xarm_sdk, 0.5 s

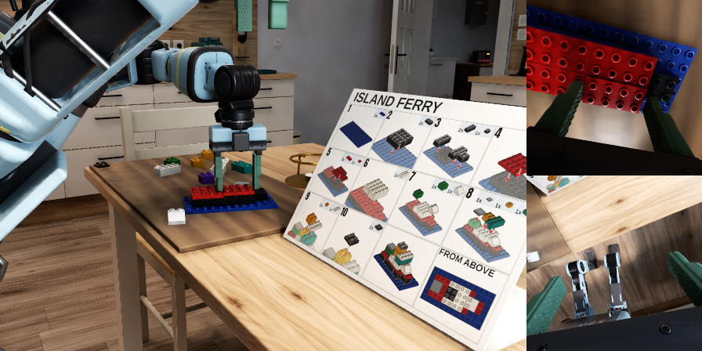R 419 -199 371, 0 0 -100, 0 -100 0, 110. L 503 159 61, 0 0 -100, 99 -13 0, 66. Base. Camera 190 -823 341, 34 91 -25, 94 -35 0
right.set_servo_cartesian([419.1, -198.7, 371.0, -180.0, 0.0, 0.0])
right.set_gripper_position(850)
left.set_servo_cartesian([503.0, 159.1, 61.4, -179.9, 0.0, 82.7])
left.set_gripper_position(506)
base.move(0.0, 0.0, 0.0)

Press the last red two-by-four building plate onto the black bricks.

right.set_servo_cartesian([419.4, -198.5, 370.7, -180.0, 0.0, 0.0])
left.set_servo_cartesian([503.0, 159.1, 67.4, -179.9, 0.1, 82.7])
left.set_gripper_position(306)
